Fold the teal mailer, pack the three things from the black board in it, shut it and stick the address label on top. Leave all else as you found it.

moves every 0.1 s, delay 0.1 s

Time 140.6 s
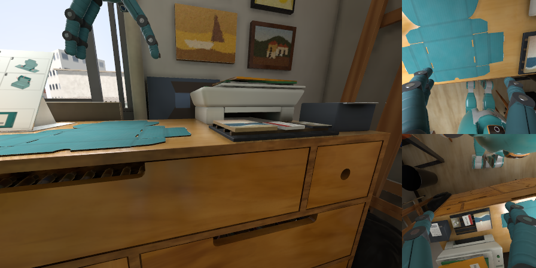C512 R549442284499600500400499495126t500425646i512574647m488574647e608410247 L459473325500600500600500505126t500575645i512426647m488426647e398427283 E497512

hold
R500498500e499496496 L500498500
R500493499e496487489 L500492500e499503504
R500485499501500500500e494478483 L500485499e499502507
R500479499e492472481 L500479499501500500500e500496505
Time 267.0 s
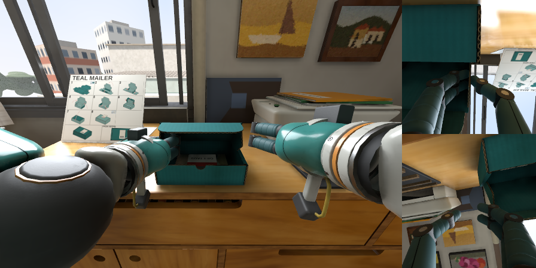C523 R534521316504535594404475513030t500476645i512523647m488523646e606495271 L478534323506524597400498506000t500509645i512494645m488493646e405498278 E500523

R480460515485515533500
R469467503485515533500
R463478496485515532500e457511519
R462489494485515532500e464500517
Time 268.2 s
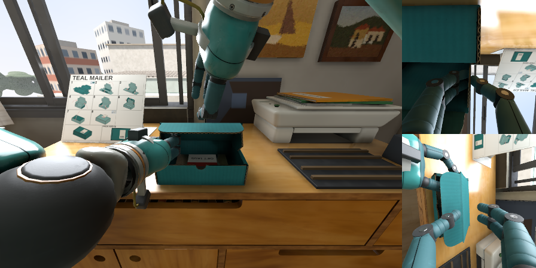C523 R499511316476574563502436577030t500476645i512523647m488523646e583496283 L478534323505524597400498506000t500509645i512493645m488492646e405498278 E500523

Lt500494498i500510495
hold
R500500501
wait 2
Lt500495498i500508496
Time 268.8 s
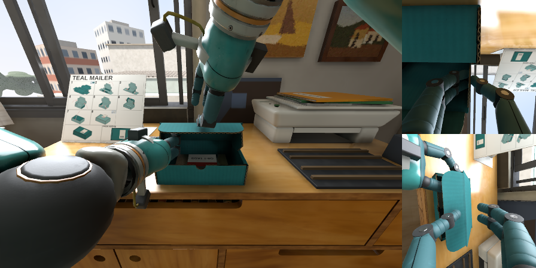C523 R499513316476574563502436577030t500476645i512523647m488523646e583497282 L478534323505524597400498506000t500510645i512493646m488492646e405498278 E500523

Lt500498499i500504499m500501500
Lt500501500i500499500m500499500
Lt500502500i500498500m500498500
Lt500503500i500497500m500496500
Lt500504500i500496500m500495500
Rt500499501 Lt500510500i500489500m500489500
Lt500511500i500487501m500488500
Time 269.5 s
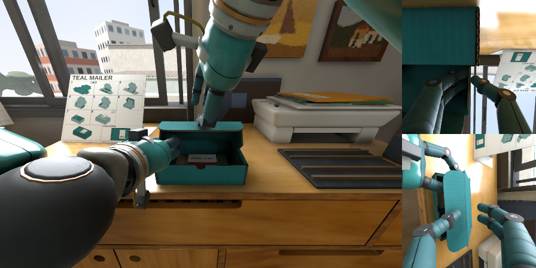C523 R499513316476574563502436577029t500476645i512523647m488523646e583497282 L478534323505525597400497506006t500512645i512490646m488489646e405498278 E500523

Lt500509500
hold
hold
Lt500501500
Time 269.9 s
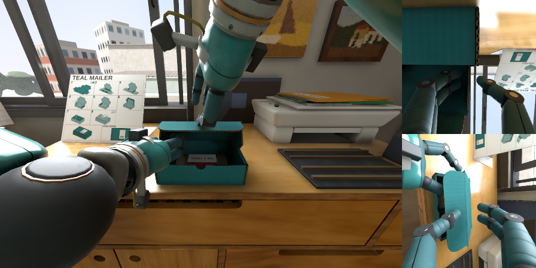C523 R499513316476574563502436577030t500476646i512523647m488523646e583497282 L478534323505525597400497506028t500523645i512478647m488478646e405498278 E500523

Li500499500
L500500499
L501500498
Rt500498500 L501500492
L500500484
L500499476
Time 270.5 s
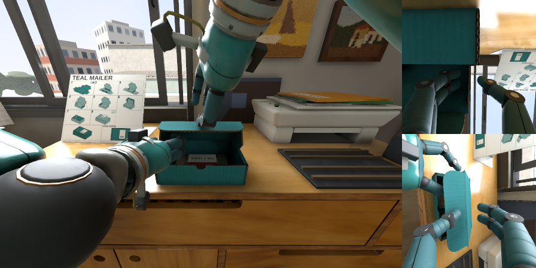C523 R499513316476574563502436577030t500476645i512523647m488523646e583497282 L478534321505525597400497506030t500524645i512477647m488477646e405499278 E500523

L499498470e504508498
L496499470
L491499476e494510492
L482500485501500500500e483505488
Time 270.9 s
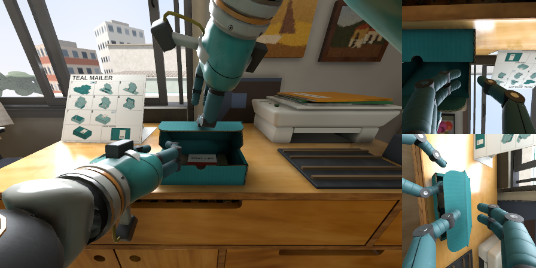C523 R499513316476574563502436577030t500476645i512523647m488523646e583497282 L477534310505525597400497506030t500524645i512477647m488477646e405502277 E500523

L473500494502500500500e474494487
R500500500 L468498508500501499500
Rt500499501 L466497520496503497500
L471497528489506495500e458446484
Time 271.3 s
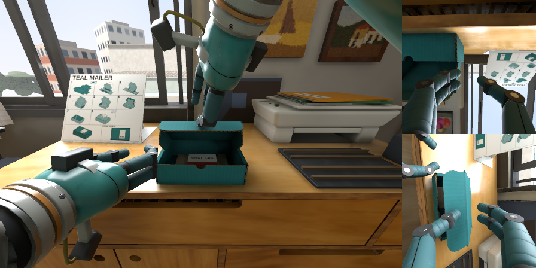C523 R499513316476574563502436577030t500475645i512523647m488523646e583497282 L467533308506524597400497506030t500524645i512477647m488477646e395499271 E500523

L478497531482509492500e462434483
L482498533477511489500e468433478
L486501533476512488500
L490500534476512488500
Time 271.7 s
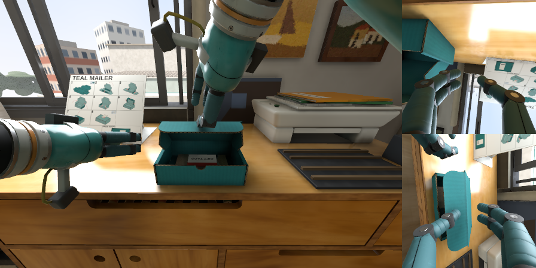C523 R499513316476574563502436577030t500476646i512523647m488523646e584497282 L457533321521544587402511518030t500524645i512477647m488477646e378474263 E500523

L499502533477512489500
Rt500500499 L508505529479511489500
L511508526480511490500
L511506522483509491500
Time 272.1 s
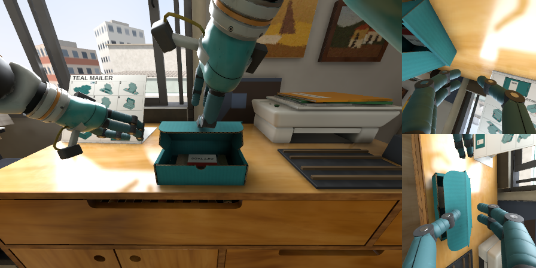C523 R500513316476574563502436577030t500476646i512523647m488523646e584497282 L457536335545566560411536527030t500524645i512477647m488477646e381455266 E500523

L510503519487506493500
L508504518489505494500
Rt500499501 L506503518489505495500e556475529
L510505517488506495500e547493524
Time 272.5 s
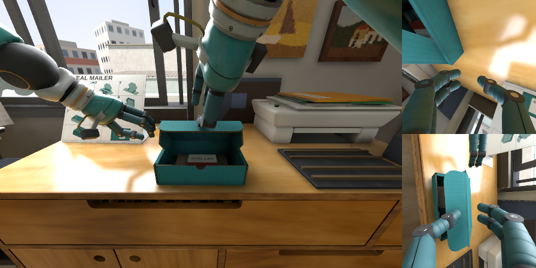C523 R499513316476574563502436577030t500476645i512523647m488523646e583497282 L461538343557570543418549527030t500524645i512477647m488477646e397442276 E500523

L525510518488506495500e542513524
L540515519490506496500e538525523
L549514512494503498500e528525517
L546512503e517519510
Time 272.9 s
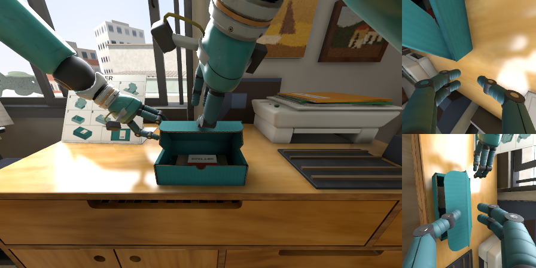C523 R500513316476574563502436577030t500476645i512523647m488523646e584497282 L472542350565572526424559526030t500524645i512477647m488477646e417445286 E500523

L530505497e506510504
R500501500 L515505493e500506501
R499505500 L509505492e498503500
R499509500501501500500 L508504493
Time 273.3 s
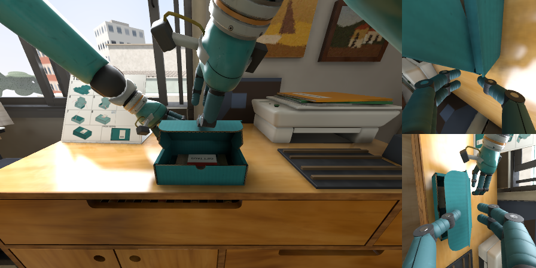C523 R500513316476574563502436577030t500476646i512523647m488523646e584497282 L486546350565572524424560525030t500524645i512477647m488477646e421450289 E500523

R499514500 L505503496
R500516501502500500500t500498501
R500516503502500500500t500497501 L500500499
R500514505502500500500
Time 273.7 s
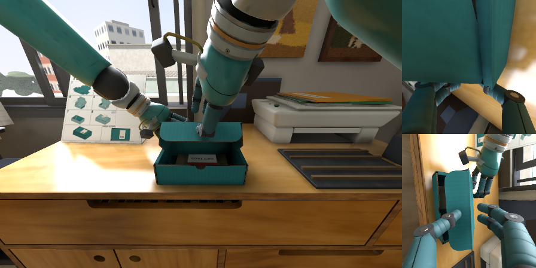C523 R499519316476573564502434575029t500477645i512523647m488523646e584501280 L488546348565572524424560525030t500524645i512477647m488477646e421451289 E500523

R500509504
hold
hold
R500502502
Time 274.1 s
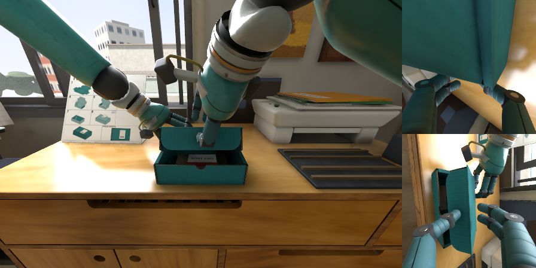C523 R499522317476572565502433575030t500476646i512523647m488523646e585502279 L488546348565572524424560524030t500524645i512477647m488477646e421451289 E500523

R500508503501500500500
R501514503502499500500 Li500499500
R502516502504499500500
R502516500506499500500
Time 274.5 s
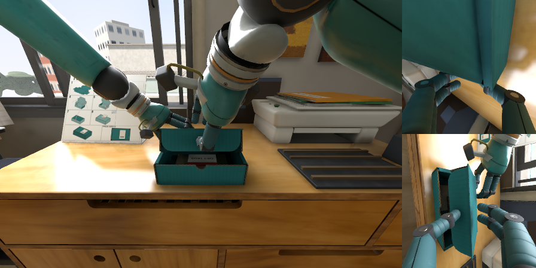C523 R500525317476571566502432574031t500475646i512523647m488523646e586505278 L488546348565572524424560524030t500524645i512477647m488477646e421451289 E500523

R502516499508499500500
R502516497508500500500e506509492
R502514496
R501512496499500500500
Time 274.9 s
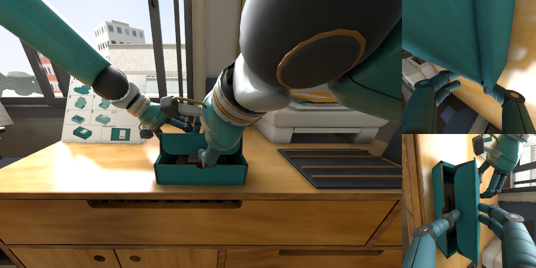C523 R500531316475564573501425566033t500474646i512524647m488524647e588509274 L488546348565572524424560524030t500524645i512477647m488477646e421451289 E500523

R501509498491500500500t500501499i500499500
R501506500483500500500t500502499m500498500
R501504501479501500500t500504499m500497500
R500503500480501500500t500505499i500498500
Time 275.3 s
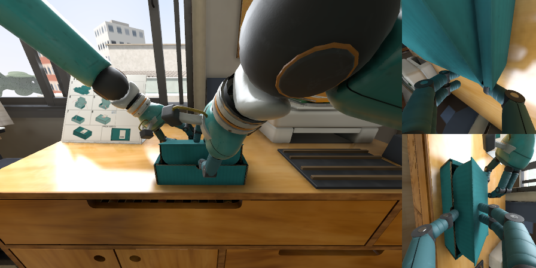C523 R500534315475575561501437578035t500472646i512523647m488525647e588507276 L488546348565572524424560524030t500524645i512477646m488477646e421451289 E500523

R500505496487500500500t500507498i500496499m500495499
R500510492
R500513491t500499500i500501500m500497499 L500500500
R500512493499500500500t500497501m500496499
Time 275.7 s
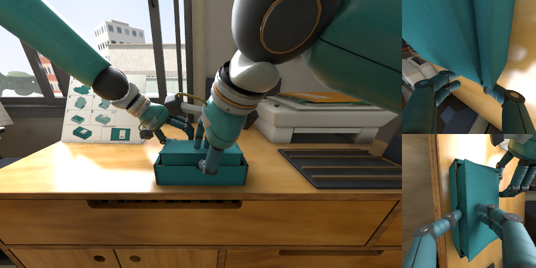C523 R500537313475583550502449586027t500479644i512521646m488526647e587507276 L488547347565572524424560525030t500524645i512477647m488477646e421451289 E500523

R500510496
R500508497m500493499
R500507498m500492499
R500507498m500491499
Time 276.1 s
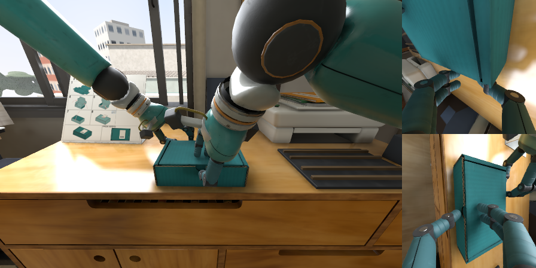C523 R500540311475583549502449586032t500476645i512523646m488528647e587510274 L488546348565572524424560525030t500524645i512477647m488477646e421451289 E500523

Rm500490498
Rm500490498
Rm500489498
Rm500488498
R499503499m500487497
Re495515493
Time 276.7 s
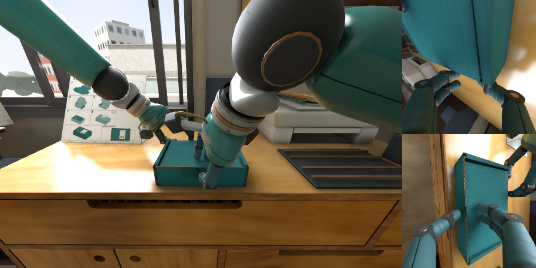C523 R500541311475583550502449586032t500476645i512523646m488527647e587510274 L488547348565572524424560525030t500524645i512477647m488477646e421451289 E500523

Rm500486497e488531483
R498504498e483538477
Rm500486497e479537475
R499504498499499500500e476536473
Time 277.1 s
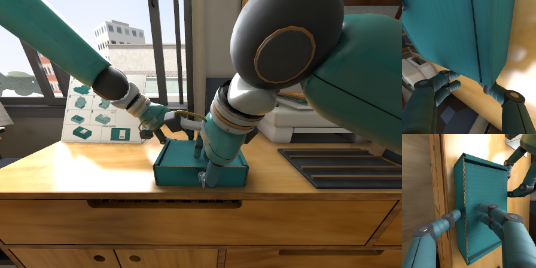C523 R500541312475583550502449586031t500476645i512523646m488525647e581524266 L488546348565572524424560525030t500524645i512477647m488477646e421451289 E500523

R499504498e474533473
R498503498m500487497e471530472
Re468526472
Re466523471
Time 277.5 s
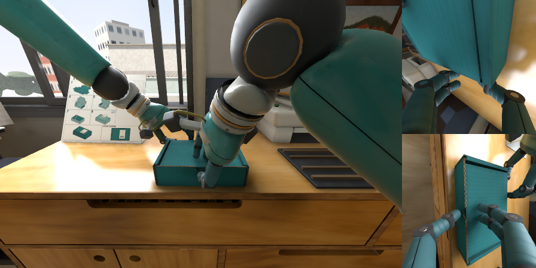C523 R500541311475583550501449586029t500476645i512523646m488522647e569536255 L488546348565572524424560525030t500524645i512477647m488477646e421451289 E500523

Re465520471
R499503499e463516472
Re462513472
R499503499m500490497e461509472
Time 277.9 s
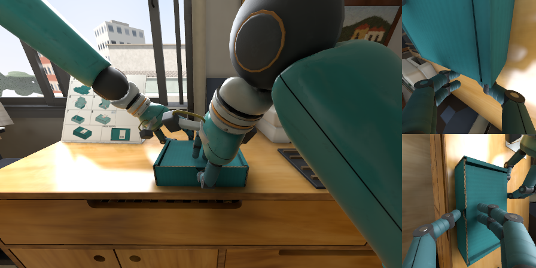C523 R500541311475583550501449586029t500476645i512523646m488521646e553543243 L488546348565572524424560525030t500524645i512477647m488477646e421451289 E500523

R499503500t500495500i500505500m500496498e468505478 L498493502t500495500i500505500m500505500
R500502501m500498498e482501489 L495479506
R500502504m500500499e494499500 L493472508t500495500i500505500e498482495
R500501511499500501500m500501499 L494475507t500495500i500505500m500505500e495486495
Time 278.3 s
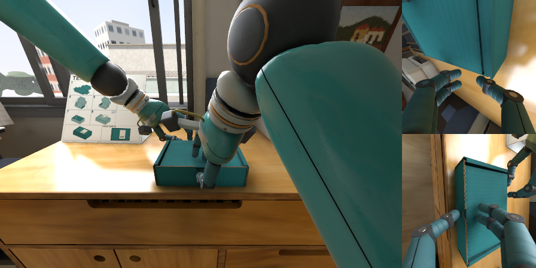C523 R500541312475583549501449586034t500472645i512526647m488520645e545544238 L487541349565572524424560525023t500520645i512480647m488481646e421445288 E500523

R501501516i500501500m500504501 L496485505t500498499i500502499m500502499e495493497
R501501519m500506502 L498493503t500490497i500508498m500508498
R501501518m500506502 L499499501t500498500i500501500m500501500
R501501518m500506502 Lt500493498i500505499m500505499
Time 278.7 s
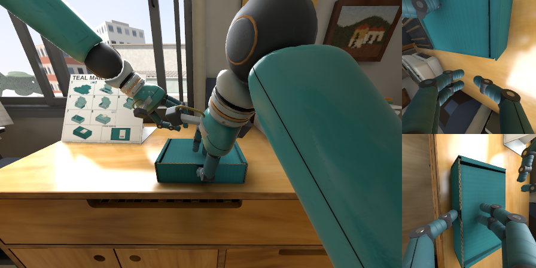C523 R500541318475584549501450587038t500471645i512528647m488523645e544542243 L485535351565572524424560525011t500514644i512485645m488486645e419443287 E500523

R500494513m500505501 L500499499498499502500t500504502i500499501m500498501
R500479504 L499497495496497506500
R505471497503501499500m500501500 L500494493495496509500m500498501e519478497
R515474494509504497500 L500493492494495511500e523477496
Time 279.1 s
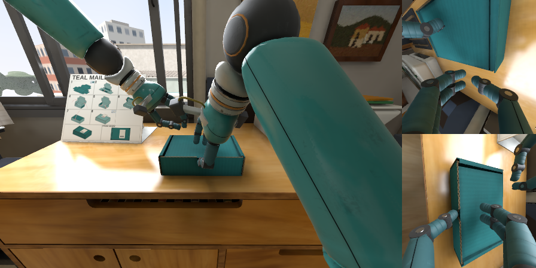C523 R501535322475583549502450586040t500471645i512528647m488528647e543539248 L485533350560577523420556520012t500515645i512486646m488486646e424437286 E500523

R528484496517507496500 L499493492494495512500e526477496
R542492498525510494500 L499493493494495512500e528478495
R551498498529512493500 L499495492493495511500e524484496
R553497498531513492500 L499491493494495511500e518486495
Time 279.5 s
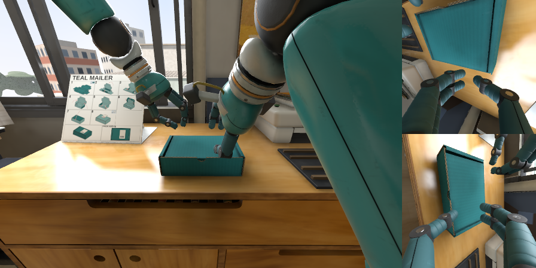C523 R516529321489567574506427568040t500471645i512528647m488528647e558546237 L484531346544587520410543510014t500516646i512486646m488485646e435428284 E500523

R552499498531513492500 L499494492494495511500e516490496
R552498500532512492500 L499493493494494511500e516491496
R554501498528509494500 L499494493493494511500e517494497
R558504494520501496500 L499494493493495511500e517495497
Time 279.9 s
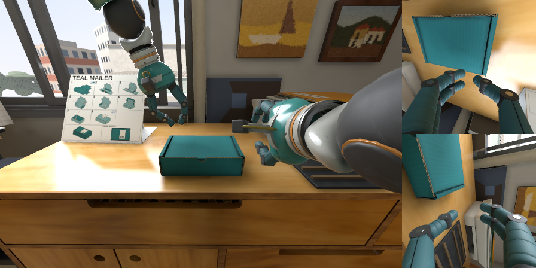C523 R537527321509532594505405532040t500471645i512528647m488528647e574550220 L483528344530594515405530501014t500516646i512486646m488485646e440425283 E500523

R561505492513496498500 L499493493494495511500e516496497
R563506490509494499500 L499495492494495511500e516498498
R562503489506495500500 L500492494494495511500e518498497
R562505486502497500500 L499496493493494511500e519502499
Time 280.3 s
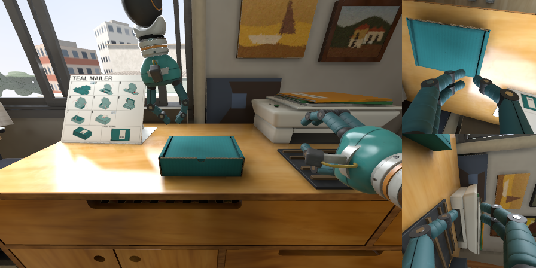C523 R566529317506508599500400508040t500471645i512528647m488528647e603539194 L482525340511599507401512490014t500516646i512486646m488485646e449424281 E500523

R561502485 L499494495495495509500e514501499
R562501484
R562502484
R561501484
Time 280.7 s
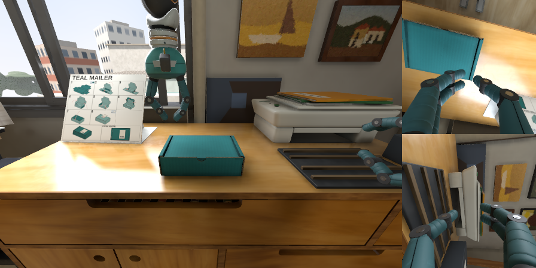C523 R590529310504507600500400507040t500471645i512528647m488528647e613527182 L481523338500600502401501485014t500516646i512486646m488485646e452423281 E500523

R562503484499501500500
R562503484495502501500
R561502484491502501500
R562502485489502500500
